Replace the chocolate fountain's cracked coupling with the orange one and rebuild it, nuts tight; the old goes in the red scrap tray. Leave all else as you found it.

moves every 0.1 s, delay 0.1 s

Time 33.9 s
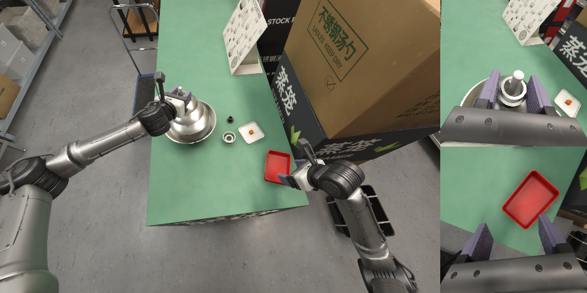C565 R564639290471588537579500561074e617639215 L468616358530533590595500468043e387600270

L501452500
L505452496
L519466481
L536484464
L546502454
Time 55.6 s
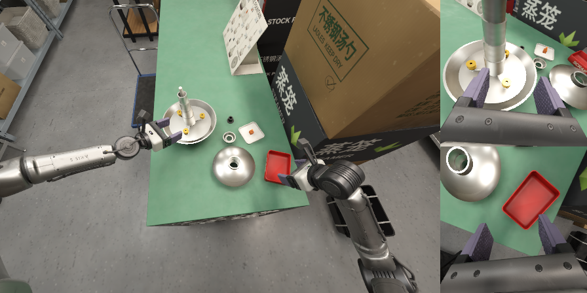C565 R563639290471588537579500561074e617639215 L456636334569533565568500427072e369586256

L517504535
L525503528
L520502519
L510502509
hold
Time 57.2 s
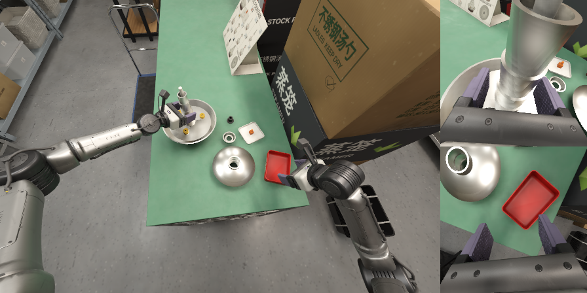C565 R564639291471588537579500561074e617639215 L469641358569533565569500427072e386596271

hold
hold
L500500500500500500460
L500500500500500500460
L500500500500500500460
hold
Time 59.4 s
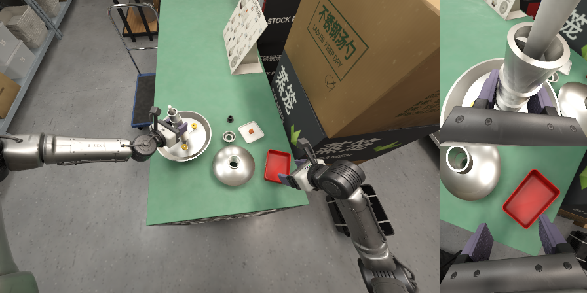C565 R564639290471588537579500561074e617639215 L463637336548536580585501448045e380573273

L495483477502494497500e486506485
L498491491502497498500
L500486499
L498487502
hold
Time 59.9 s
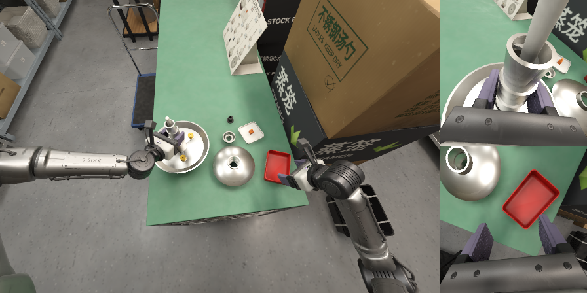C565 R564639290471588537579500561074e617639215 L461635326541535584590500456045e376576268

hold
L499490502
L499492500
L499494499
L499495498
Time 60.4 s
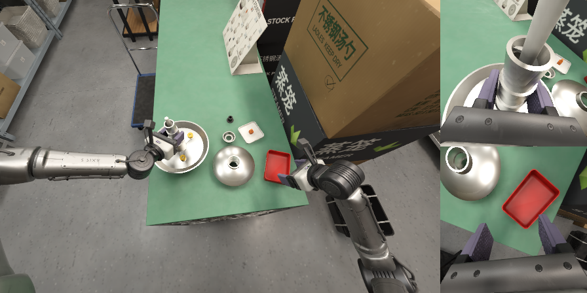C565 R564639290471588537579500561074e617639215 L461634326541534585590500456045e375575268

hold
hold
L500501500501500499527
hold
hold
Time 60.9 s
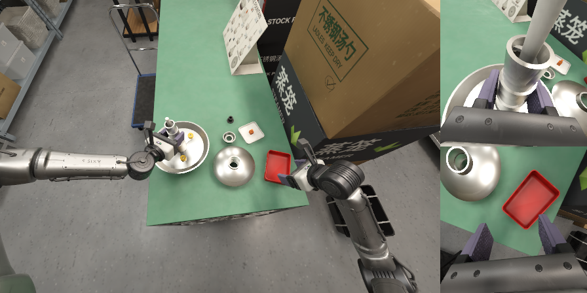C565 R563640290471588537579500561074e617639215 L462635326541533585590500456045e376576267

hold
hold
L499502499
hold
hold
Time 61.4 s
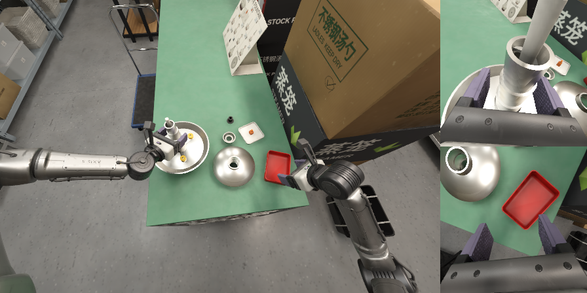C565 R564640290471588537579500561074e617639214 L462634326541532585590500456072e376577267

L497502493
L493503480
L490504471
L489504470
L492503479
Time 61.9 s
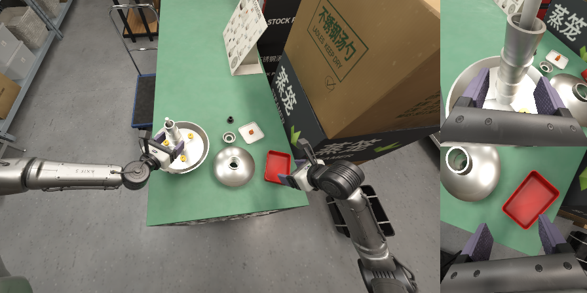C565 R564640290471588537579500561074e617639215 L459636317541533585590500456072e372578263

L496501490
hold
hold
hold
B500500504
B500500517
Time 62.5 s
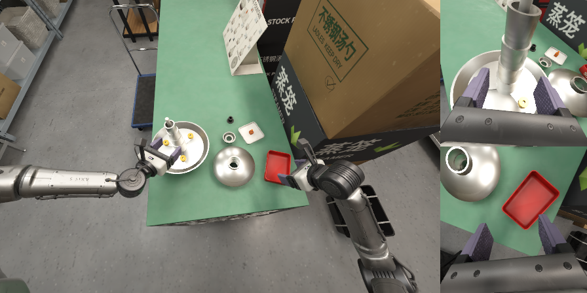C565 R564640291471588537579500561074e617639215 L457636313541533585590500456072e369579259

B500500534
L499500500 B500500550
B500500561
B500500567
B500500566
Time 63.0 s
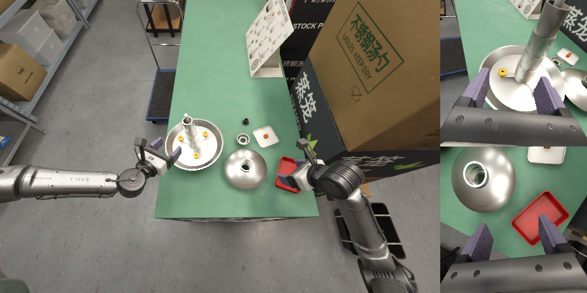C565 R564640291471588537579500561074e617639215 L457636313541533585590500456072e369579259

B500500560
B500500549
B500500533
B500500515
hold
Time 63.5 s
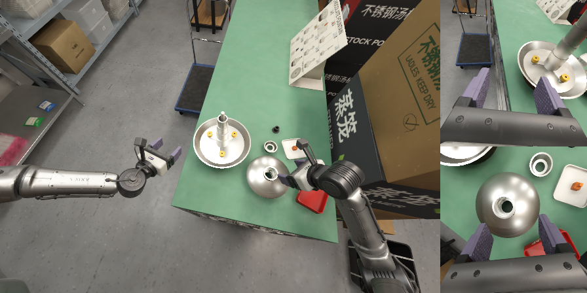C565 R563640291471588537579500561074e617639215 L457636313541533585590500456072e369579259

hold
hold
hold
R492501510499498498460 L509499506493496502461
R483502521497495497460 L519499513485492505500
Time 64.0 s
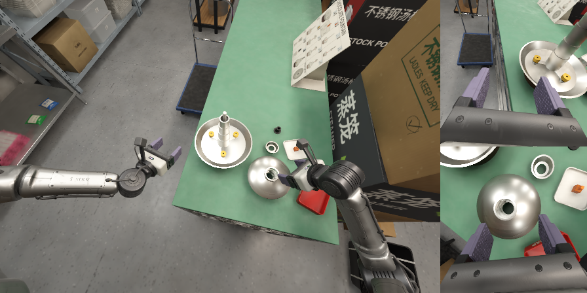C565 R564640291471588537579500561074e617639215 L457636313541533585590500456072e369579259

R475501534495493496460 L526498520479490507500
R470502539494491494500 L529499521475488509500
R466502541494490493461e476488559 L529501520472488510500
R465502544494490493500e476481559 L528502520470489509500
R465503546494490494500 L525504520469490508500e550470529
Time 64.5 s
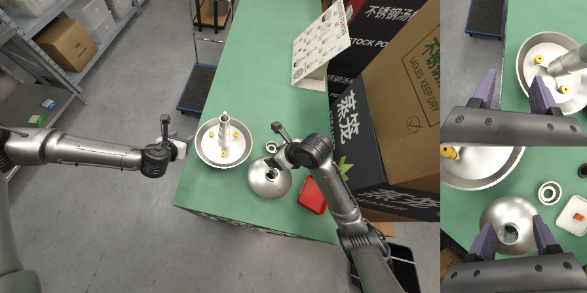C565 R550641307475593526570499571053e606637239 L470636322521567571597498474050e389567280

R464503546494489494500 L522506520468492507500e541491521
R463504543494490494500 L520509518467494506500e531518515
R465508536496493495500 L519511518464495505500e536528515
R468513528497495497500 L519512518463495505500e546526516
R474515519 L521513517467496504500e554524515
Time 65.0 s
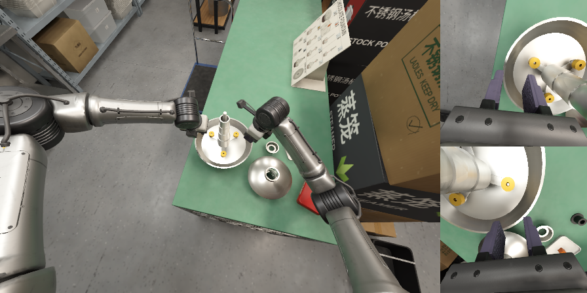C565 R531644329483598512557500582032e587627264 L481640334503597523599499489033e410567291

R480514511 L522515514471497503500e556525510
R488508505 L520515508482498502500e548519507
L517517503493499501500
L510512500
hold
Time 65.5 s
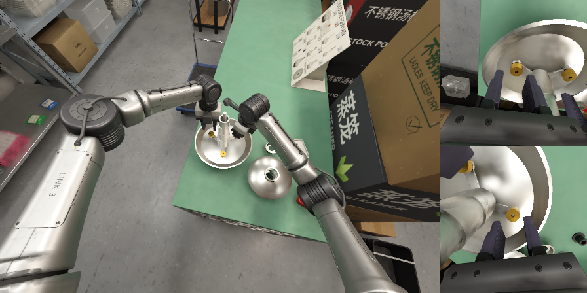C565 R522649335484598510555500584032e577626269 L492648340499598480600500493033e435577296

hold
hold
R500511500 L499511500500499500500
R500521500 L499521500
R500523499500500499500 L500523499
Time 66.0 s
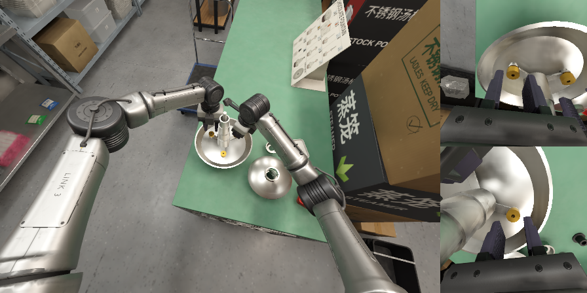C565 R522650335484598510555500584032e578626268 L493650340499598481600500494033e436579296

R500518499 L500517500
R500510501 L500509501
hold
R500500500
hold
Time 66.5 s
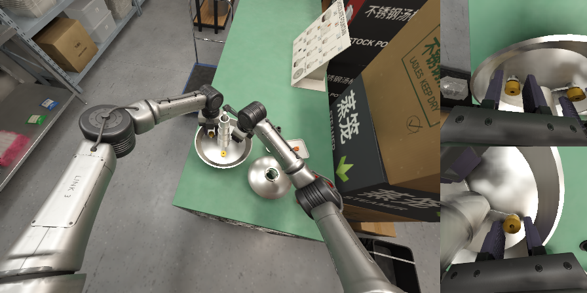C565 R522658335484598510555500584032e577628266 L493658340499598481600500494033e438584296

hold
hold
R500500500500500500467 L500500500500500500467
hold
hold
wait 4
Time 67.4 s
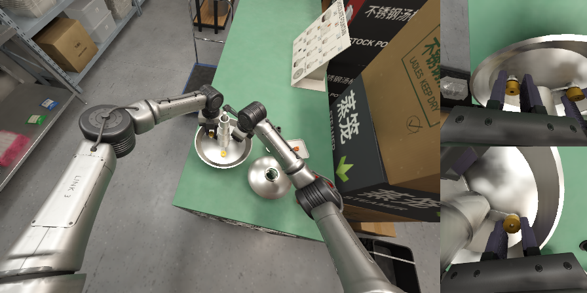C565 R522658335484598510555500583023e577628266 L493658340499598481600500494024e438584296

hold
R500499500500494500500 L499500500500494500500
R501499501500484501500 L498500500500484500500
R501499502500470501500 L497500499500471500500e489497500
R501499504500457500500 L496500499500458500500
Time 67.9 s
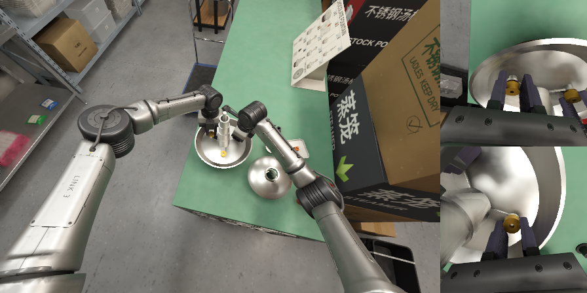C565 R522658335483598509546500589022e578627267 L492658340501598481600500505023e436584295

R501499505500448500500 L496500498500448500500
R500499505500443500500 L496500497500443500500e476495498
R498499505501442500500 L496500496500443500500e477492498
R497499504501444500500 L498500496500444500500e479492497
R497499504501446500500 L499500495500445500500e484492498
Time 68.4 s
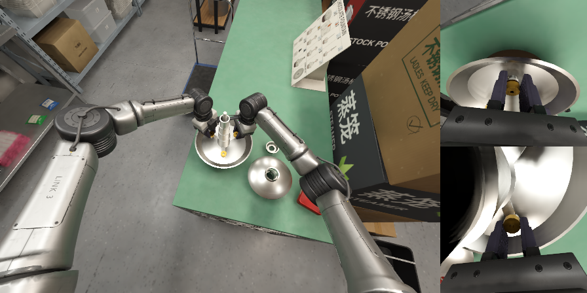C565 R522658338483598491456500590022e577617275 L490658339515598490557500582022e425581294

R496499503500447500500 L500500495500447500500e487491498
R496499502500449500500 L501500496500449499500e491491499
R496499501500453500500 L502500496500453499500e496492500
R497499500500461500500 L502500497500460499500e500493501
R498499500500477500500 L502500499500477500500
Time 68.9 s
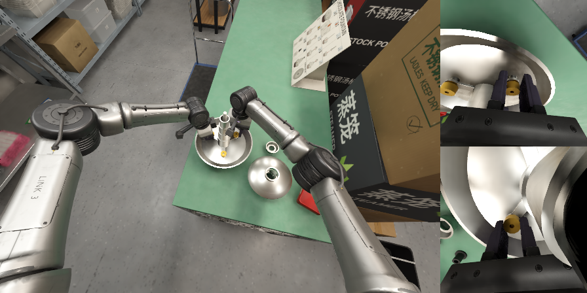C565 R520658339497598481402500518022e569608282 L490658336518598507466500594022e419577294

R500499500500492500500 L501500500500492500500
hold
hold
R500499500500500500511 L501500501500500500511
hold
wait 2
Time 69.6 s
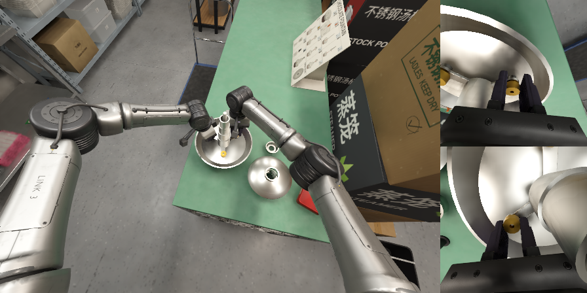C565 R519658339501598481400500497022e568607283 L490658335516598510447500585022e420576294

hold
R501500500
R501500500500503500500 L499500500500503500500
R501500500500512500500 L499500500500512500500
R502500500500524500500 L498500501499523500500
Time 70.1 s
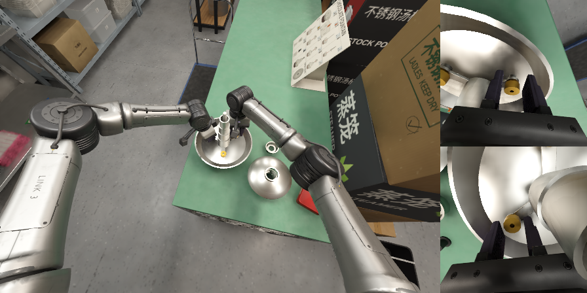C565 R520658339500598481400500500033e568607283 L490658336516598510451500587033e420576294

R504501499500537500500 L499500503499536500500
R504501498500546500500 L500500505500546500500
R504500497500551500500 L501500505500552500500e511507502
R504500496500554500500 L501500505500554500500e514506502
R503501496500556500500 L502500505500556500500e519507503
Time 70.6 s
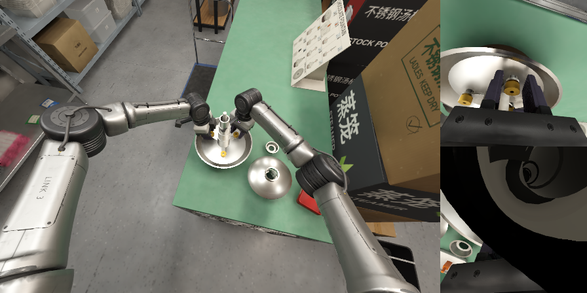C565 R521658338487598486428500569033e574612279 L490658338518598495524501597033e421580294

R502501495500558500500 L503500504500559500500e523507503
R501501494499558500500 L504501503500559500500e525506503
R501500495500557501500 L505500503500557499500e524504502
R499500496500552500500 L505500502500552499500e523503502
R498500496500545500500 L504499501501545500500e517500501
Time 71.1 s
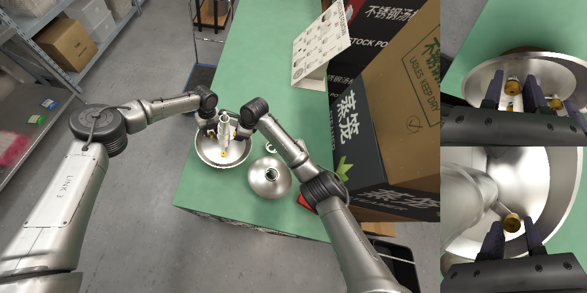C565 R522657336481598505524500597033e579623270 L492657340506598481596500529033e433583295

R498500498500529500500 L502500501501529500500e511500501
L501500500500512500500
R500499500500502500500 L500500500
hold
R500500500500500500467 L500500500500499500467
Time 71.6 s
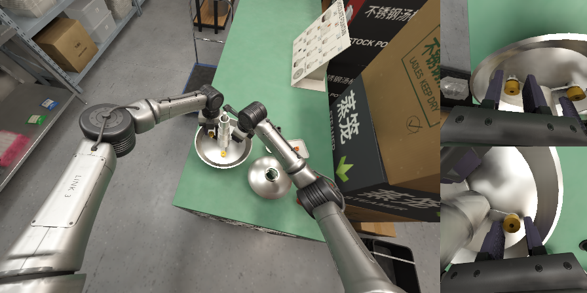C565 R522657335484598511555500583033e578628267 L493658340499598481600500494033e438583296

L500500500
R500500500
hold
hold
hold
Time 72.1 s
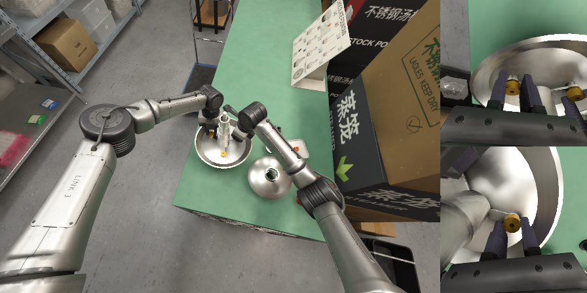C565 R522658335484598511555500583024e578628266 L493658340499598481600500494023e438583296

R500500500500499500500
R500500501500491500500 L499500500500491500500
R501500502500480500500 L498500500500480500500
R501500503500466500500 L497500500500466500500
R501500504500454500500 L496500499500454500500e481497499
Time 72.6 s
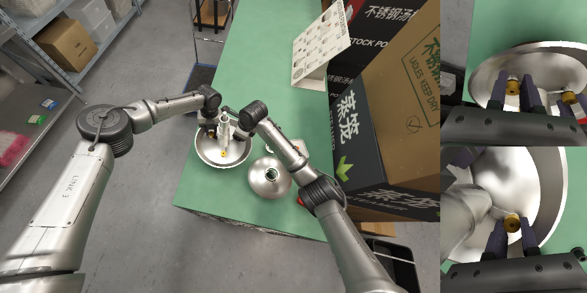C565 R522658336482598508537500593023e579626268 L492658340503598481599500514023e436583296

R500500505500446500500 L495500498500447500500e476494498
R499500505500443500500 L496500497500443500500e476494498
R498500505500443499500 L496500496500443501500e477493497
R497500504500444499500 L497500496500444501500e480492497
R496500503500446500500 L498500495500446500500e484491498
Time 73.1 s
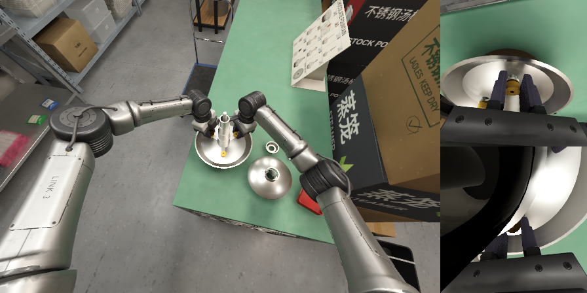C565 R522658338484598489442500582023e577616276 L490658338517598492542500591023e425581294

R496500502500448500500 L499500495500448500500e489490499
R496500501500451500500 L500500495500450500500e492491499
R496500501500454500500 L501500496500454500500e498492501
R497500500500465500500 L501500497500465500500
R498500500500482500500 L500500499499482500500
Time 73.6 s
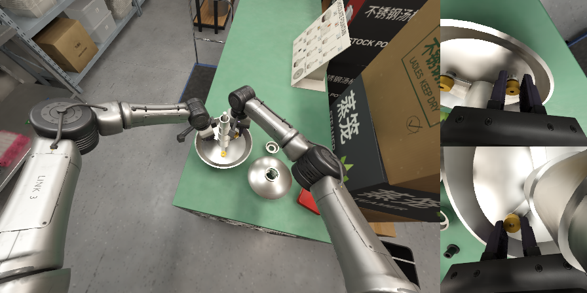C565 R520657339499598481400500506023e569607282 L490657336517598509456499590023e419576294

L500500500499494500500
hold
hold
R500500499500500500510 L500500500500500500510
hold
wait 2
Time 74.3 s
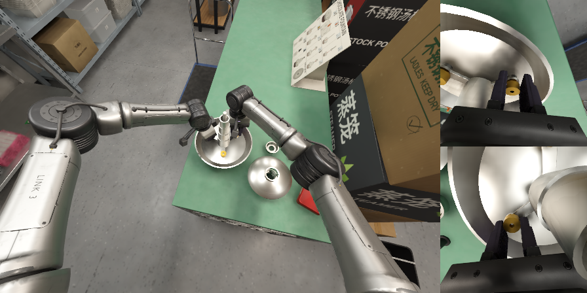C565 R519657339500598481400500497023e568606283 L490657335516598510448500585023e420576294

hold
hold
R501500501500505500500 L500500501500505500500
R502500501500515500500 L499500501500515500500
R503500500500528500500 L499500502500528500500
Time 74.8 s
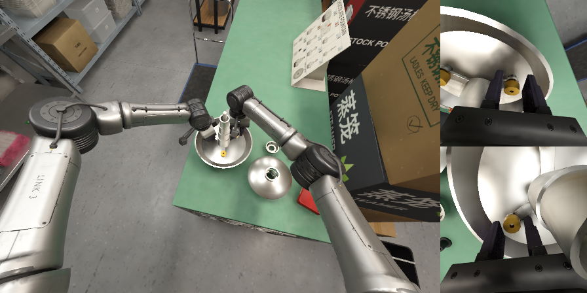C565 R520657339499598481400500503033e568606283 L490657336517598509452500588033e420576294

R503500499500540500500 L499500503500540500500e503506500
R504501497500548500500 L500501505500548500500
R504501497500552500500 L501500505500552500500
R504501496500554500500 L502501504500555500500e515510502
R503500495500556500500 L503500504500557500500e520506503
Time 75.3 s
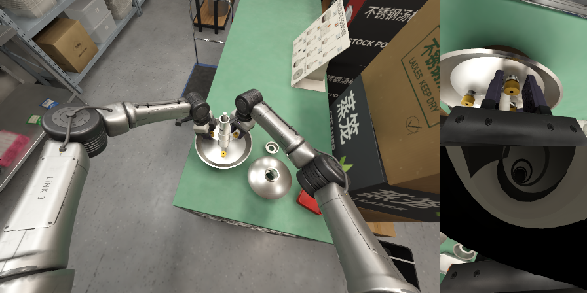C565 R521658338486598487432500574033e574613278 L490658338518598494530500596033e422580294

R502500495500558500500 L504500505500559500500e524505503
R501500495500558500500 L504500504500558500500e524504502
R500500495499556500500 L504500502500556500500e524503502
R499501495499550500500 L504500501500550500500e522501502
R498501496500541500500 L504500501500541500500
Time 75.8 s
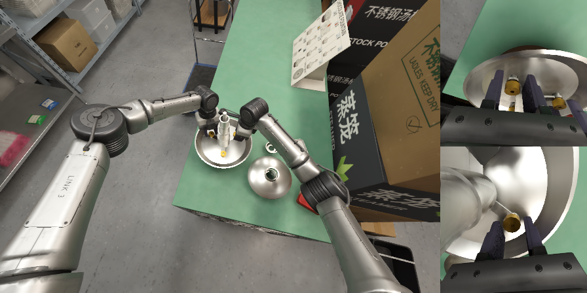C565 R522658336482598505528500596033e580623270 L492658339504598481597500523033e434583295

R498500498500524500500 L502500501500524500500
hold
hold
hold
R500501499500500500467 L500500500500500500467
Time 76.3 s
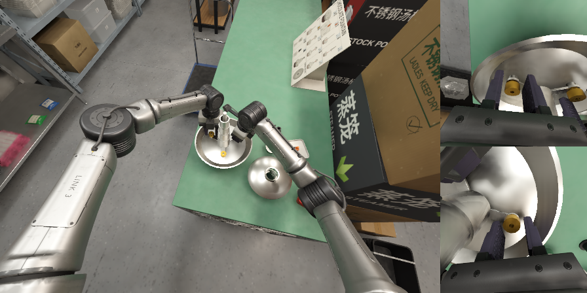C565 R522657335484598510555500583033e579627267 L493658340499598481600500494033e438583296

hold
R500500500
hold
hold
R500500500
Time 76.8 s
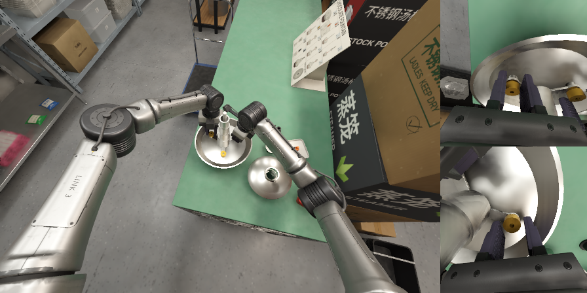C565 R522658335484598510555500583033e579627267 L493658340499598481600500494024e438583296

hold
hold
R500500500500497500500 L500500500500497500500
R501500501500488500500 L499500500500488500500
R501500502500476500500 L498500500500476500500
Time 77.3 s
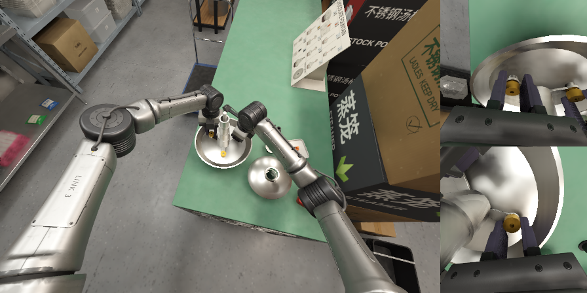C565 R522658335484598510552500585024e579627267 L493658340499598481600500497024e438583296

R501500504500462500500 L496500499501462500500e482497499
R500500505500451500500 L496500498501451500500e478495499
R499500505500445500500 L496500497500445500500e475495497
R498500505500443500500 L496500496500443500500e474495496
R497500505500443500500 L497500495500443500500e477493497
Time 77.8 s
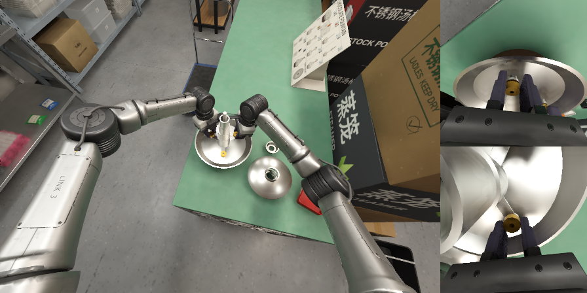C565 R522658337482598495474500597024e580619273 L491658339513598487571500570024e429582295

R497500504500445500500 L498500495500444499500e481491498
R496500503500447500500 L499500495500447499500e486490499
R496500502500448500500 L500500495500448500500
R495500501500451500500 L501500496500451500500
R496500501500456500500 L501500496500456500500
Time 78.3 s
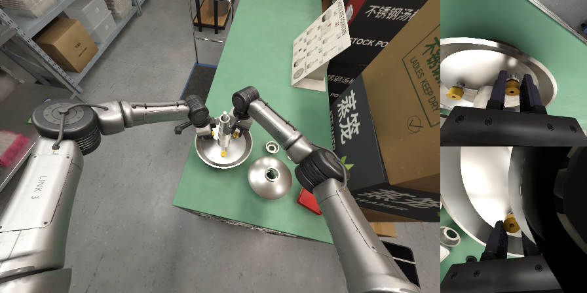C565 R520657339494598482405500532024e572609281 L490657336519598504481500598024e420577294

R497500500500470500500 L501500498500469500500
R499500500500487500500
hold
hold
R500500500500500500510 L500500500500500500510
R500500500500500500509
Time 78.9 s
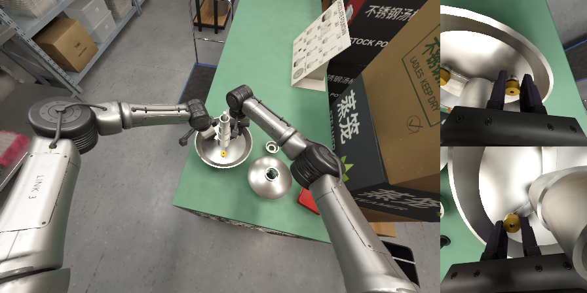C565 R519657339501598481400500497024e568606283 L490657335516598510448500585024e419576294

hold
hold
hold
hold
R501500500500503500500 L500500501500503500500
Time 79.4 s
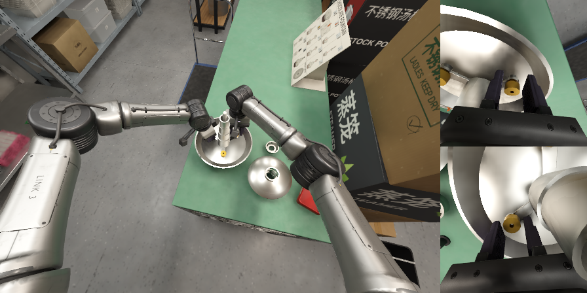C565 R519657339501598481400500497033e568606283 L490657335516598510448500585034e419576294

R501500500500513500500 L500500501500513500500e501499500
R502500500500525500500 L499500502500525500500
R504500499500538500500 L499500503500538500500
R505501497500547500500 L499501504499547500500
R504501496500552500500 L501500505500552500500e511508502
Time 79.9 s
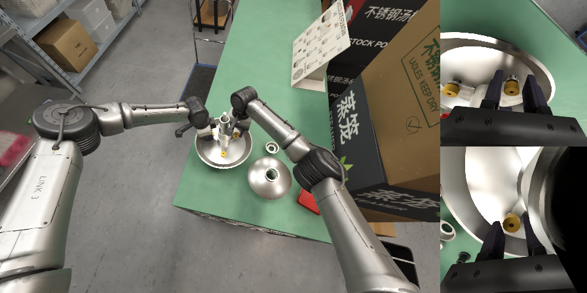C565 R521658339492598482408500539033e571609281 L490658337519598502488500599034e420578294

R503500497500554500500 L502500505500554500500e516507503
R503500496500556500500 L503499505500556500500e518507502
R502500495500558500500 L503500504500558500500e522507503
R501501494500558500500 L504500503500558500500e525505503
R500500495500557500500 L505501503500557500500e526504502
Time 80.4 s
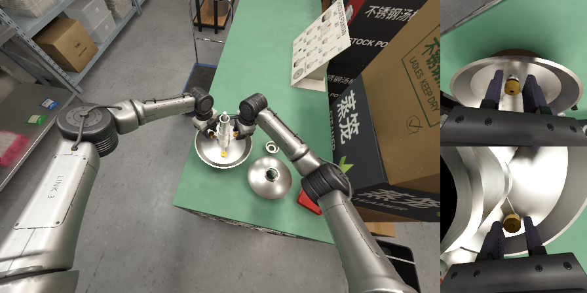C565 R522657337481598498485500599033e579618274 L491657339512598485578500563034e428581295

R499500496500551501500 L505500502500552500500e522503501
R499500496500544501500 L504500501500544500500e518501501
R499500497499527500500 L502500500500527500500
hold
R499500501500502500500 L500500501
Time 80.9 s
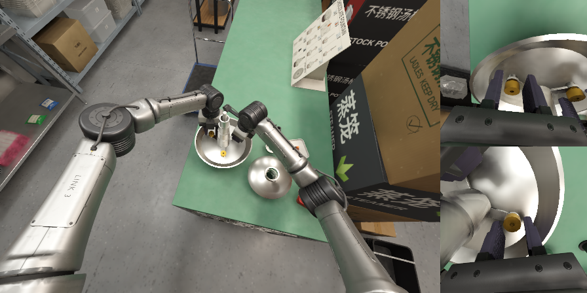C565 R522657335484598510555500584033e579627267 L493657340499598480600500494034e438583296

L500500501501500500500
L500500500
hold
R500500500500499500467 L500500500500500500466
L500500500
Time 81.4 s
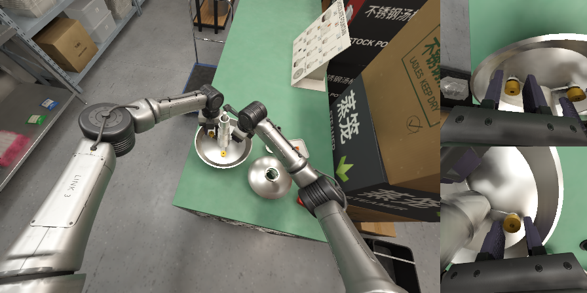C565 R522657335484598511555500583033e579627267 L493657340499598481600500494034e438583296

hold
hold
hold
hold
hold
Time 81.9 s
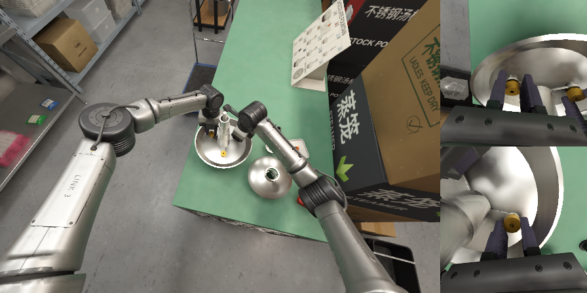C565 R522657335484598511555500584023e579627267 L493657340499598481600500494024e438583296

hold
R500500500500499500500 L500500500500498500500
R500500501500490500500 L499500500500490500500
R501500502500479500500 L498500500500479500500
R501500503500465500500 L497500499500465500500
R501500504500453500500 L496500498500453500500e479497498
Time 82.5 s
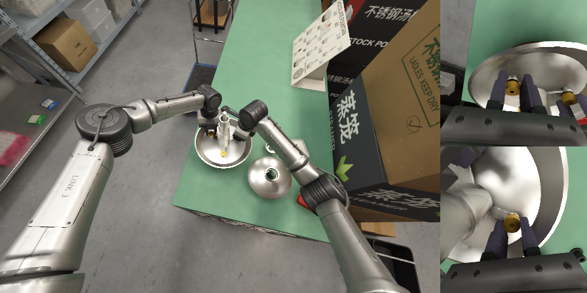C565 R522657336482598507536500593023e580625268 L492657340503598481599500516024e436583296

R500500505500446500500 L495500497500446500500e476494498
R499500505500443500500 L496500496500443500500e475493497
R497500505500443500500 L497500496500443500500e477492497
R497500504501444500500 L497500495500444500500e481491498
R496500503501446500500 L499500495500446500500e483491497
